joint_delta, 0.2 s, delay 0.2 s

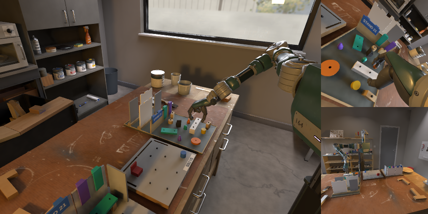R joints 84 112 -121 125 26 -39 74, 311 -458 75, 1 1 -100, 89 -46 0, 45, tips 15 17 124, 24 77 125, 6 77 125, -10 40 66, -21 39 60. Torso joints 800. Base. Camera 536 458 656, -2 -87 -49, -100 1 2

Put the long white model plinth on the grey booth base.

R506479473478475509521501t500500500i500499500r500501499l500500500 B500500500
